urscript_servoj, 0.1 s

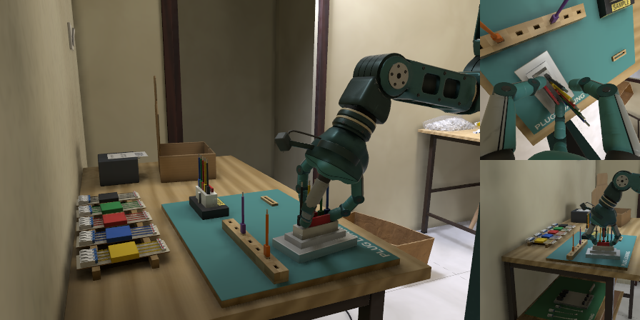R joints -1 -3 103 1 -66 134, 434 -55 79, 7 -44 -90, -79 -57 22, 46, tips 0 -34 152, 22 12 150, -30 18 152. Torso joints 800. Base. Camera 779 470 302, -36 -91 -21, -93 37 -1
servoj([-0.0190, -0.0482, 1.7899, 0.0231, -1.1487, 2.3433])
rq_move(175)
set_thumb([0.000, -0.034, 0.152])
set_index([0.022, 0.012, 0.150])
set_middle([-0.030, 0.018, 0.152])
set_torso([0.800])
set_base([0.000, 0.000, 0.0000])

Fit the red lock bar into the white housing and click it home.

rq_move(201)
set_thumb([0.000, -0.029, 0.151])
set_index([0.022, 0.013, 0.150])
set_middle([-0.025, 0.010, 0.150])
